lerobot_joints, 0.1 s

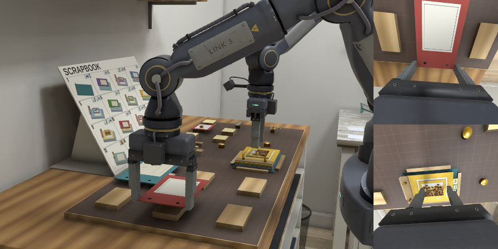R joints -28 34 2 106 -24 53 46, 402 -32 67, 0 0 -100, 1 -100 0, 56. L joints 26 30 5 82 -24 62 -101, 486 429 63, 0 0 -100, -100 -1 0, 95. Torso joints 495. Base. Camera 190 1128 374, 33 -92 -22, -94 -34 1
{"right_j1.pos": -27.9, "right_j2.pos": 34.1, "right_j3.pos": 2.5, "right_j4.pos": 105.9, "right_j5.pos": -23.9, "right_j6.pos": 52.6, "right_j7.pos": 46.1, "right_grip.pos": 51, "left_j1.pos": 26.1, "left_j2.pos": 30.5, "left_j3.pos": 5.0, "left_j4.pos": 81.9, "left_j5.pos": -23.9, "left_j6.pos": 62.0, "left_j7.pos": -101.4, "left_grip.pos": 86, "t1.pos": 494.8, "forward.pos": 0.0, "left.pos": 0.0, "turn_left.pos": 0.0}

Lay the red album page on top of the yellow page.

{"right_j1.pos": -22.7, "right_j2.pos": 32.8, "right_j3.pos": 2.0, "right_j4.pos": 101.4, "right_j5.pos": -23.5, "right_j6.pos": 56.5, "right_j7.pos": 38.8, "right_grip.pos": 84, "left_j1.pos": 21.3, "left_j2.pos": 26.2, "left_j3.pos": 5.5, "left_j4.pos": 88.5, "left_j5.pos": -24.6, "left_j6.pos": 61.8, "left_j7.pos": -95.0, "left_grip.pos": 77, "t1.pos": 494.8, "forward.pos": 0.0, "left.pos": 0.0, "turn_left.pos": 0.0}
